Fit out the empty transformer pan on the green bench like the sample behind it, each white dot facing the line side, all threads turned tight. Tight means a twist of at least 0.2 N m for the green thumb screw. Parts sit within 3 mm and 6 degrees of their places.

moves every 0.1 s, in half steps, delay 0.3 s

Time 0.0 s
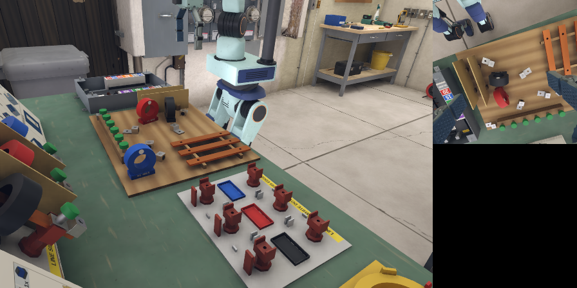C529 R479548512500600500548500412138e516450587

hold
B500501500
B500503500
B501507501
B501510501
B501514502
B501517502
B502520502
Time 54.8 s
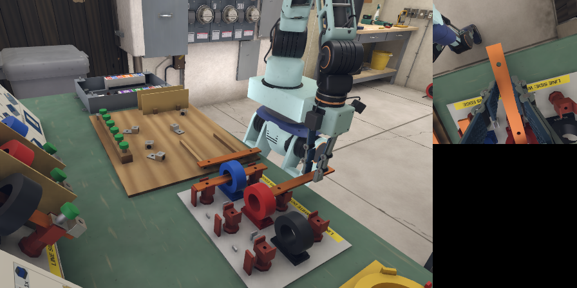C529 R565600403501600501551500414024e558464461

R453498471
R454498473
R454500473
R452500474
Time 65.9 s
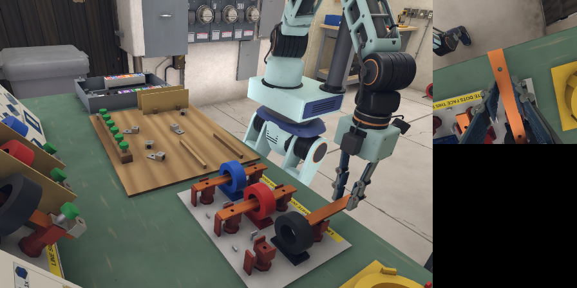C529 R576600378501600501552500414024e564476446

R451498472
R451498472
R454500473
R458502475
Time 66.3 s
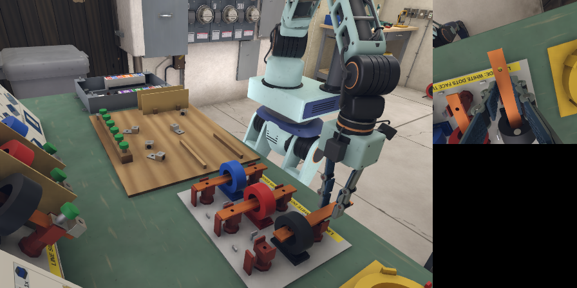C529 R566600371501600501552500414024e559479443

R464502478499500503500
R477508486498500504500
R492516495496500505500
R500514500
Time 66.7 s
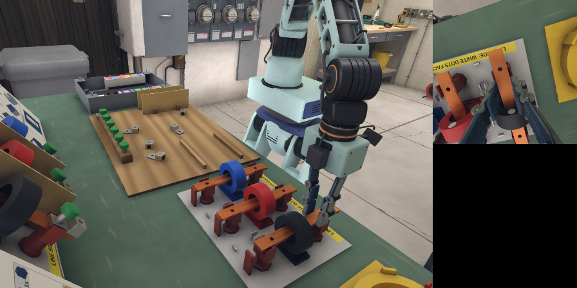C529 R556601366501600501552501414024e555483440

R499508498
hold
hold
hold
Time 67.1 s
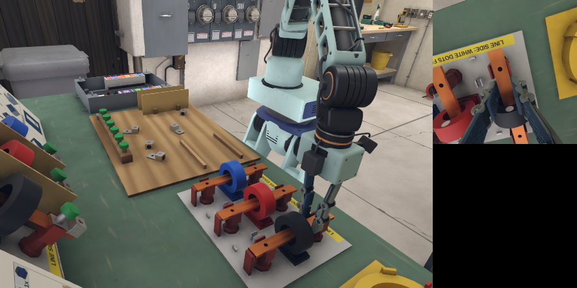C529 R554603364499600500552500414024e554485438

hold
R498502501500500500512
hold
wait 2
R502496499
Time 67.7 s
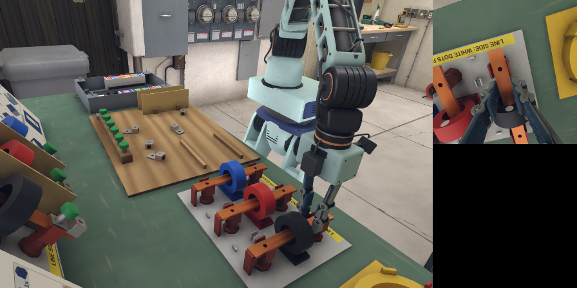C529 R554604364499600500552500414026e554486438

R500480500
R499456503
R487428513502504499500
R471410526502510499500
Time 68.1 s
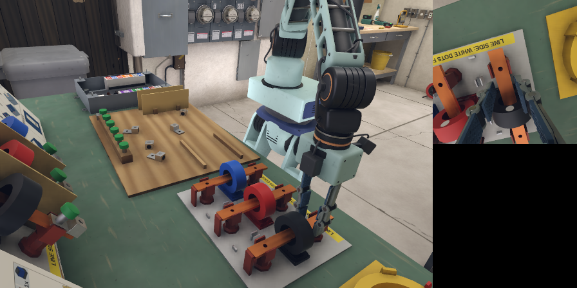C529 R554604364499600500552500414037e554486438

R445428547500518500500
R423458566500524500500
R408488578502528499500
R406504579502530499505
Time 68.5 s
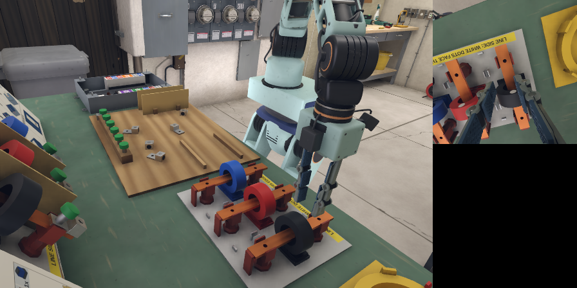C529 R551590367499600500549501413037e554478445

R403512581501532502500
R404510583501532502500
R405510582502530499500
R404512580502530499500e465488534
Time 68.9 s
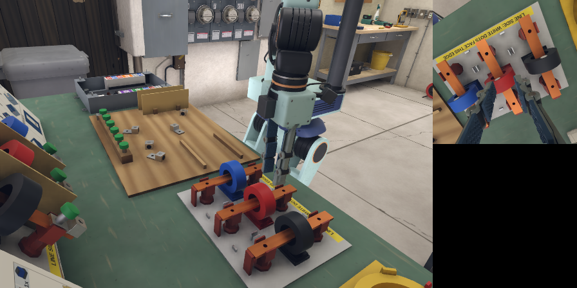C529 R532585382500600500530500405037e548469456

R403512581501530502500e465492534
R404510583501532502500e469494529
R404510580500532500500
R403510581500530500500
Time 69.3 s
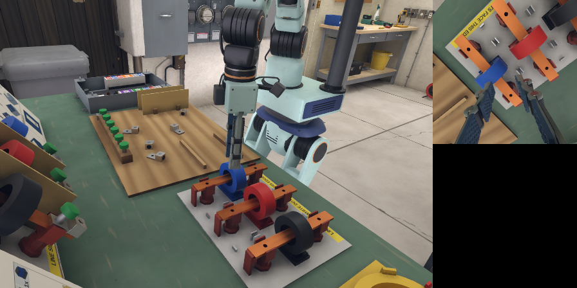C529 R512587400500600500507500400042e542465464

R403512581501530502500
R405512582503530501500
R407514581502530499500
R411520576500528500500
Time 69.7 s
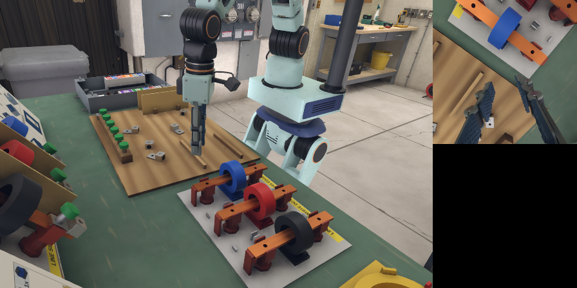C529 R490590417500600500484500401042e534464471

R432536558501522502500
R456550535501514502500
R481548515
R492536505499502503500
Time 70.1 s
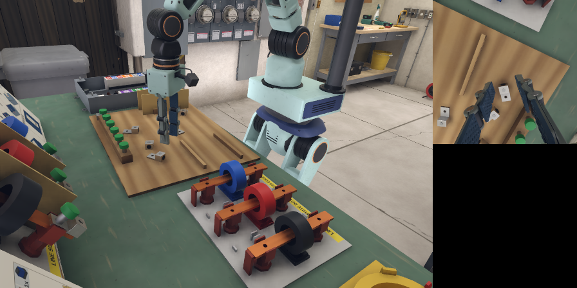C529 R470593435501600500463501407042e525467474

R500520500
R502510499
hold
R500502500
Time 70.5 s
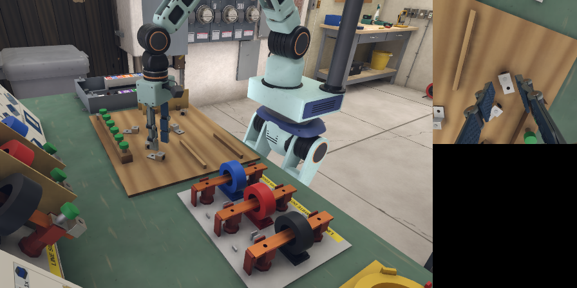C529 R464602440500600500457501410042e519472472

hold
R500500500
R500502500
R500518500
R500534500
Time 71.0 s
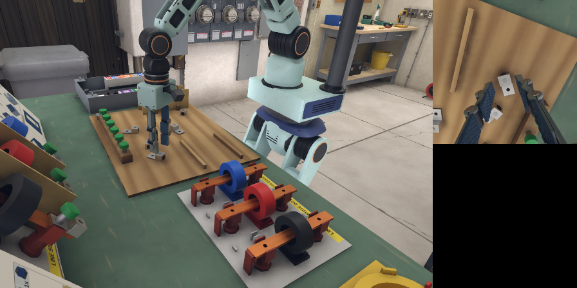C529 R464604440500600500457500410042e518472472

R500538500
R500532500
R500522500
R500512500
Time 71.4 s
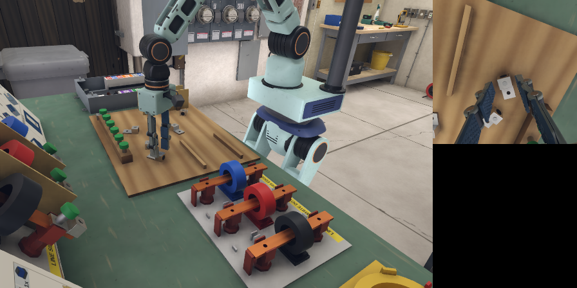C529 R464609440500600501457500410042e517474471

R500504500
hold
R500500500500500500460
R500500500500500500460
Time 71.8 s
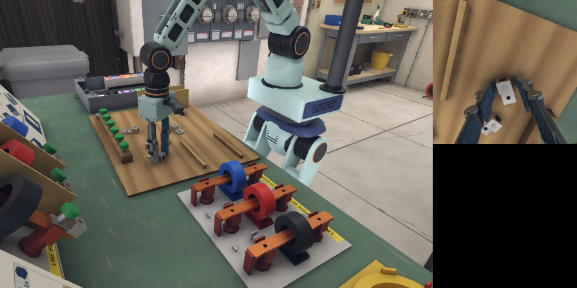C529 R464613440500600500457500410042e515476469

R500500500500500500460
hold
hold
hold
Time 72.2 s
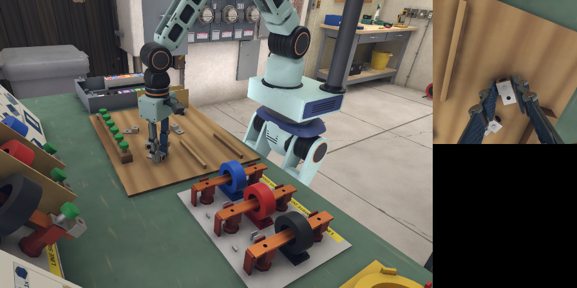C529 R464613440500600500457500410025e515477469

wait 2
R500480500
R506460498502498499500
R529448493500490500500
R556448483500478500500
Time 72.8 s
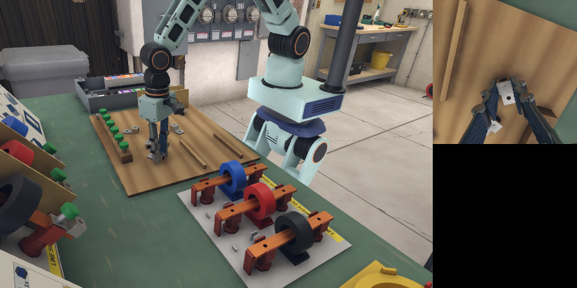C529 R464613440500600500457500410024e515477469

R586456475500468500500
R606468470502460499500
R617474468502454499500
R617474468502454499500
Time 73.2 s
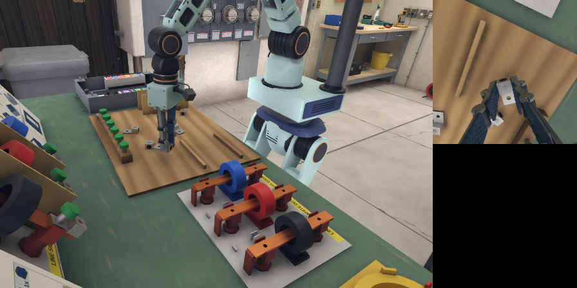C529 R472602437499600500467500406024e522470472

R619474467501454497500
R618474465501454497500
R616474466499456498500
R619474467500456500500
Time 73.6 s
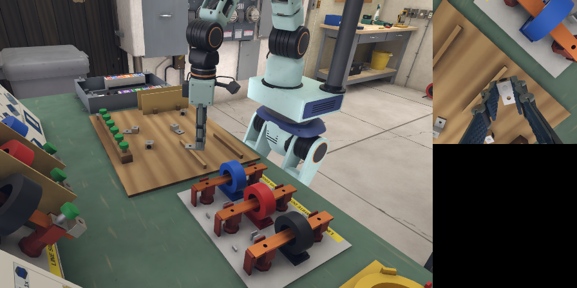C529 R498596431499600501500501400024e535462475

R615478469502456499500
R602488470501460497500
R576514477501470497500
R548536486499482498500
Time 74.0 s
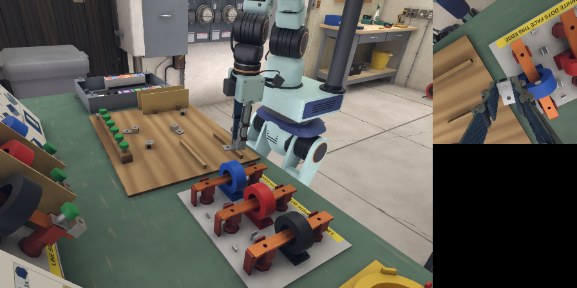C529 R523590423498600500533501406024e547457479

R525540491499492498500
R509530496
R500520500
R498512501
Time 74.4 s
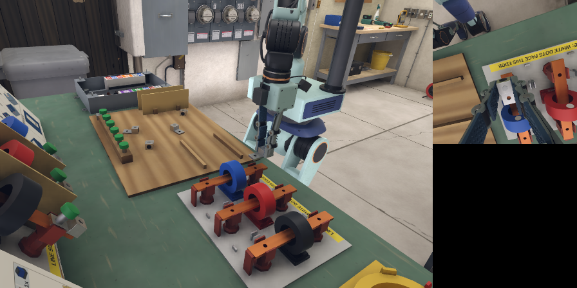C529 R538594419499600501551501414024e551457476

hold
hold
hold
R500506500
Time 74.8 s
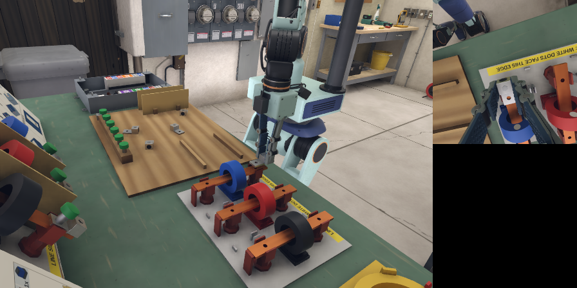C529 R538598419499600500551501414024e550459473

R500512500
R500514500
R500510500
R500508500
R500506500
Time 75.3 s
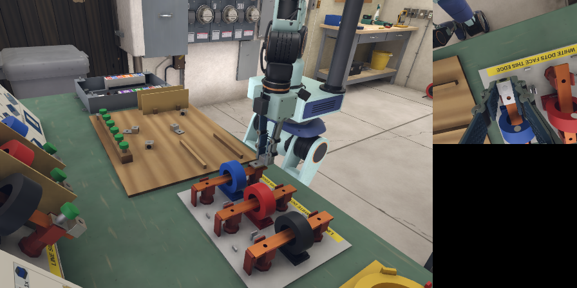C529 R538599419499600500551501414024e549459471

hold
hold
R500502500500500500514
hold
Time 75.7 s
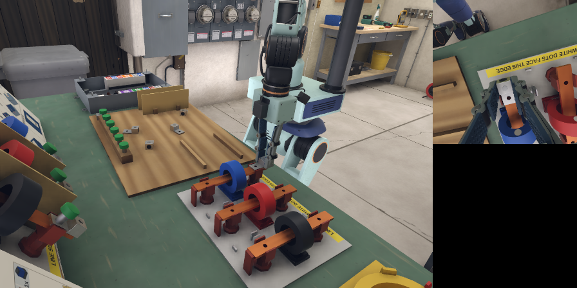C529 R538601419499600500551500414024e549460470

hold
hold
R500488500
R500470500
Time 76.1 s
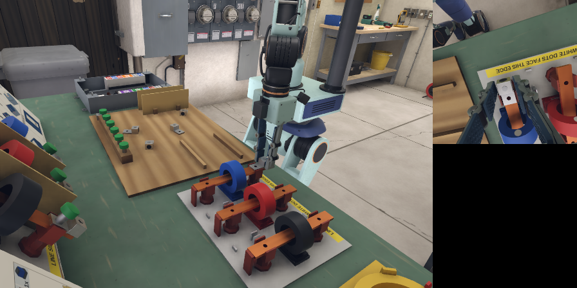C529 R538601419499600500551500414037e549460470

R491444504500496500500
R478420510500490500500
R454426520500482500500
R425456534500470500500
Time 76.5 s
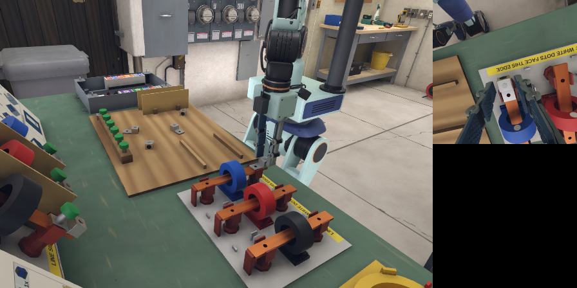C529 R538597419499600500551500414038e550459472

R402492544502462499504
R390516547502458499500
R388530548501456502500
R388532551501456502500
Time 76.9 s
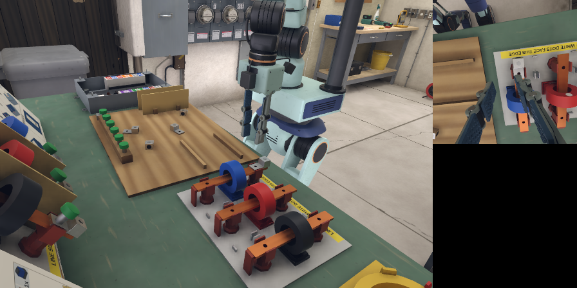C529 R526584425500600499565500424038e551454484

R389532550501456502500
R385532550501456502500
R388532551501456502500
R389530550500456500500
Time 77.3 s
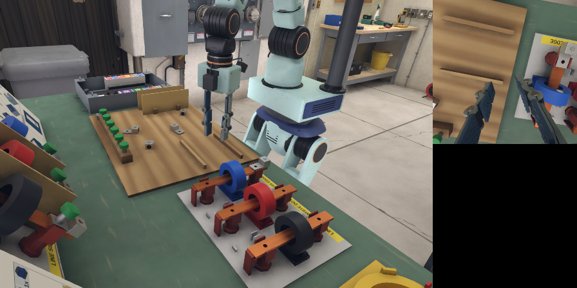C529 R502590435500600500586500449042e540457485

R389530550499456503500
R388530548499456503500
R399528543501460502500
R418524536501468502500
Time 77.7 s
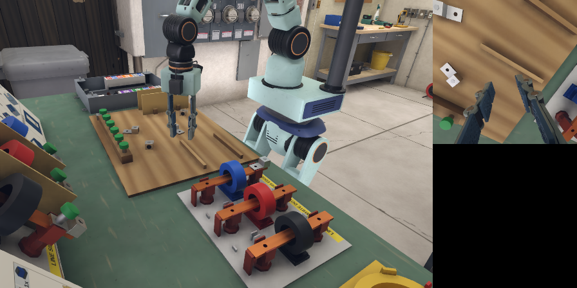C529 R477597446501600501598499479042e524463486

R441516526499476503500
R463510517499484503500
R478506510499490503500
R489502505
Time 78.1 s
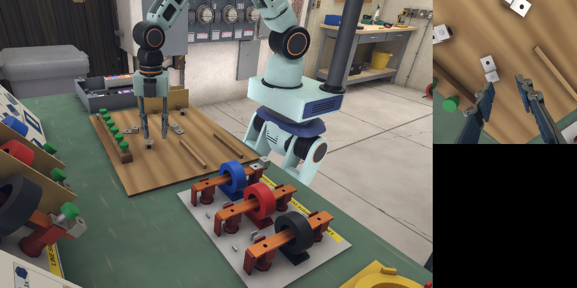C529 R457603455501600501600499506042e510471490

R497500502500498500500
hold
hold
R499500498
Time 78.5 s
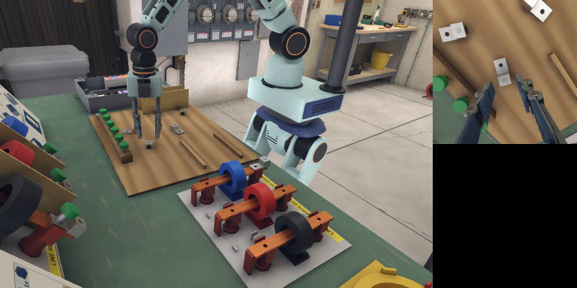C529 R453604457500600500599500513042e506473492

hold
R500510500
R500528500
R500538500
R500536500
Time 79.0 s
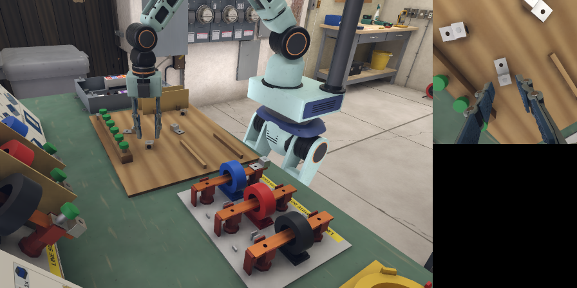C529 R453604456500600500599500513042e506474492

R500526500
R500516500
R500508500
hold
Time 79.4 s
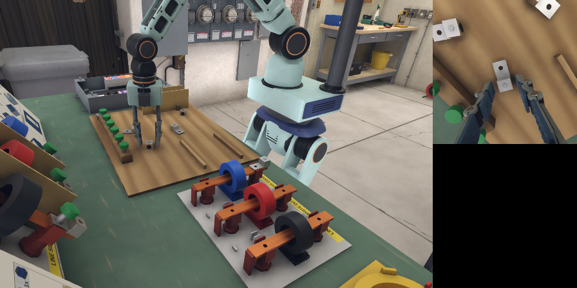C529 R453611457500600501599499513042e503477491

hold
R500500500500500500460
R500500500500500500460
R500500500500500500460
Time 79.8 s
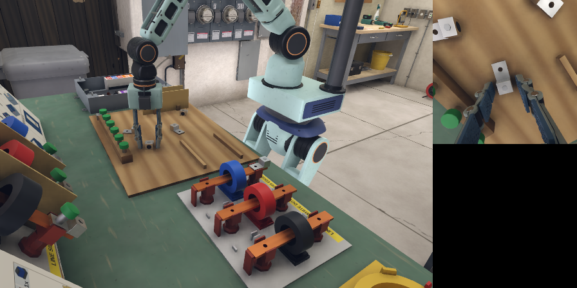C529 R453613457500600501599500513042e502478490

hold
hold
hold
hold
